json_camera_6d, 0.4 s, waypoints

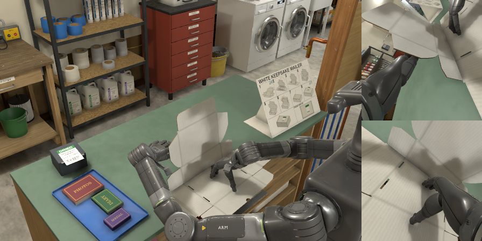R 174 253 1430, 2 86 51, -68 -36 64, 96, tips 15 -12 123, 21 106 124, 4 107 125, -13 107 122, -28 103 103. L -90 179 1395, -11 60 79, -52 64 -56, 29, tips 53 -105 75, 27 -143 98, 4 -154 102, -18 -145 98, -39 -120 89. Base. Camera 1869, 1 -84 -54
{"right": {"position": [0.174, 0.253, 1.430], "rotation": [-0.735, 0.362, -0.573, -0.678, -0.364, 0.639], "gripper": 0.096, "thumb": [0.015, -0.012, 0.123], "index": [0.021, 0.106, 0.124], "middle": [0.004, 0.107, 0.125], "ring": [-0.013, 0.107, 0.122], "little": [-0.028, 0.103, 0.103]}, "left": {"position": [-0.090, 0.179, 1.395], "rotation": [0.845, 0.477, -0.242, -0.523, 0.641, -0.562], "gripper": 0.029, "thumb": [0.053, -0.105, 0.075], "index": [0.027, -0.143, 0.098], "middle": [0.004, -0.154, 0.102], "ring": [-0.018, -0.145, 0.098], "little": [-0.039, -0.120, 0.089]}, "base": [0.000, 0.000, 0.000]}

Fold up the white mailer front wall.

{"right": {"position": [0.176, 0.262, 1.433], "rotation": [-0.731, 0.365, -0.576, -0.680, -0.330, 0.654], "gripper": 0.089, "thumb": [0.015, -0.012, 0.123], "index": [0.021, 0.106, 0.125], "middle": [0.006, 0.097, 0.128], "ring": [-0.013, 0.107, 0.122], "little": [-0.028, 0.105, 0.102]}, "left": {"position": [-0.036, 0.194, 1.318], "rotation": [0.566, 0.720, -0.402, -0.808, 0.386, -0.445], "gripper": 0.030, "thumb": [0.056, -0.105, 0.073], "index": [0.027, -0.145, 0.096], "middle": [0.004, -0.154, 0.102], "ring": [-0.018, -0.144, 0.097], "little": [-0.040, -0.123, 0.085]}, "base": [0.000, 0.000, 0.000]}
